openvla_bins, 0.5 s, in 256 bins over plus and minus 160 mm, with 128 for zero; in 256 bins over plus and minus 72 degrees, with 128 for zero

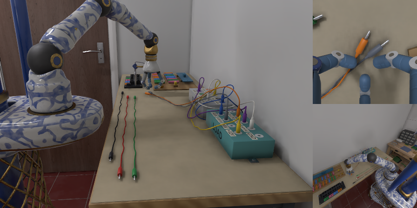R -25 -82 1323, 1 95 30, 72 -22 66, 29, tips 0 -22 133, 19 11 132, -19 11 132. Base. Camera 1215, 0 -95 -31

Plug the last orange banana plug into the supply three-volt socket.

119 135 131 120 132 122 52 128 128 128 128 128 128 128 128 128 128 128 128
